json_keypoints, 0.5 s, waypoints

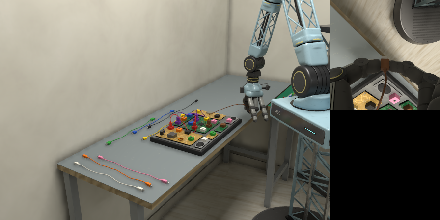R 105 -392 54, 1 0 -100, 11 99 0, 10, tips 0 -18 157, 30 126 156, 0 15 159, -30 126 155. Base. Camera 1036 1105 739, -27 -89 -36, -95 30 -3
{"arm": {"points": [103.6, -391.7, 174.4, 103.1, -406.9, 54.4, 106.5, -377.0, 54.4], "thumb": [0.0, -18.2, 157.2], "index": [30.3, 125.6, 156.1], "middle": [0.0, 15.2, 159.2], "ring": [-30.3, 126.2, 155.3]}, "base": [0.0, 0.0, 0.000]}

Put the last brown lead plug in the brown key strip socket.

{"arm": {"points": [174.0, -369.5, 241.6, 194.8, -372.0, 123.0, 190.2, -352.5, 123.5], "thumb": [0.0, 2.8, 143.0], "index": [30.3, 127.3, 154.5], "middle": [0.0, -18.8, 134.8], "ring": [-30.3, 126.4, 155.2]}, "base": [-0.1, 0.0, 0.000]}
